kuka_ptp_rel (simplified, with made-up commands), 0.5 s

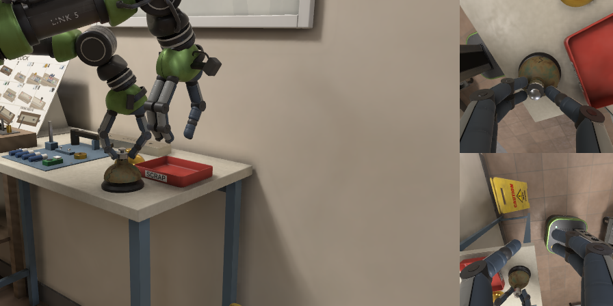R joints 25 -3 113 20 -80 147, 457 -364 1054, -7 -1 -100, -98 -16 7, 45, tips 0 -31 146, 12 30 146, -12 30 146. L joints -40 18 72 -12 -57 -158, 500 -117 962, -10 4 -99, 92 -37 -10, 25, tips 0 21 145, 12 -21 147, -12 -20 147. Torso joints 836. Base. Camera 12 -927 1196, 70 68 -24, 70 -71 4

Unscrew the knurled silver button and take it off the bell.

R: GRIP(45.4)
L: PTP_REL {A1 -1.44, A2 1.24, A3 -2.00, A4 -10.99, A5 -5.64, A6 22.60}
L: GRIP(3.8)
L: SET_thumb({thumb_x 0.0, thumb_y -9.9, thumb_z -2.6})
L: SET_index({index_x 0.0, index_y 9.0, index_z -2.4})
L: SET_middle({middle_x 0.0, middle_y 8.1, middle_z -2.2})
